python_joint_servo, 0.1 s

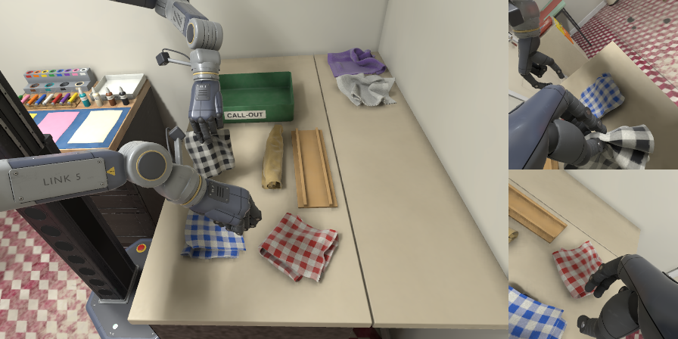R joints 65 75 -114 96 45 -38 53, 512 -251 126, -1 10 -99, 100 6 -1, 32, tips 15 23 125, 24 70 126, 6 70 125, -10 41 66, -22 40 59. L joints 30 64 -92 89 85 -57 -38, 424 -21 161, -1 0 -100, 1 100 0, 0, tips 14 -35 124, 24 -49 125, 3 -47 125, -10 -43 56, -22 -42 51. Torso joints 807. Base. Camera 602 -631 641, -8 71 -70, 100 4 -7
right.servo_j([1.130, 1.316, -1.983, 1.682, 0.791, -0.661, 0.927])
right.gripper.move(0.032)
right.move_thumb(0.015, 0.023, 0.125)
right.move_index(0.024, 0.070, 0.126)
right.move_middle(0.006, 0.070, 0.125)
right.move_ring(-0.010, 0.041, 0.066)
right.move_little(-0.022, 0.040, 0.059)
left.servo_j([0.521, 1.113, -1.598, 1.554, 1.491, -1.000, -0.655])
left.gripper.move(0.000)
left.move_thumb(0.014, -0.035, 0.124)
left.move_index(0.024, -0.049, 0.125)
left.move_middle(0.003, -0.047, 0.125)
left.move_ring(-0.010, -0.043, 0.056)
left.move_little(-0.022, -0.042, 0.051)
torso.move(0.807)
base.move(0.000, 0.000, 0.000)

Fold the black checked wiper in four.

right.move_thumb(0.015, 0.022, 0.124)
right.move_middle(0.006, 0.071, 0.126)
right.move_little(-0.021, 0.040, 0.059)
left.servo_j([0.551, 1.114, -1.601, 1.569, 1.495, -1.015, -0.667])
left.move_thumb(0.017, -0.055, 0.117)
left.move_index(0.021, -0.041, 0.122)
left.move_middle(0.005, -0.038, 0.121)
left.move_ring(-0.011, -0.043, 0.056)
left.move_little(-0.021, -0.041, 0.051)
